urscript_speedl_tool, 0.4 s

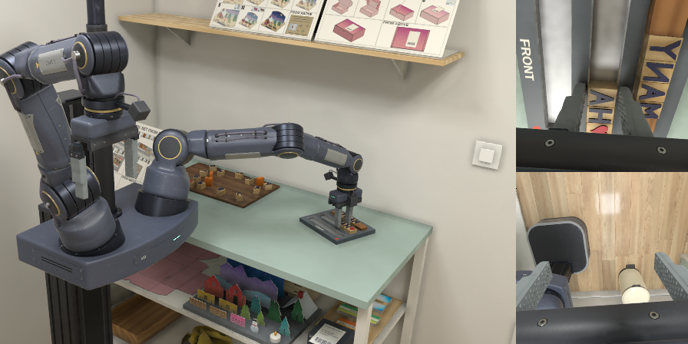R -248 391 943, 0 100 0, -51 0 -86, 110. L 332 861 1786, 0 100 0, 84 0 55, 34. Base. Camera 892, 2 36 93, 100 -5 0

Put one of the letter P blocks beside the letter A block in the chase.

speedl(in_tool([0.000, 0.000, 0.000, 0.00, 0.00, 0.00]), a=5) # right
rq_move(0) # right
speedl(in_tool([0.001, 0.002, -0.015, 0.00, 0.00, 0.00]), a=5) # left
rq_move(153) # left
set_base([0.000, 0.000, 0.000])
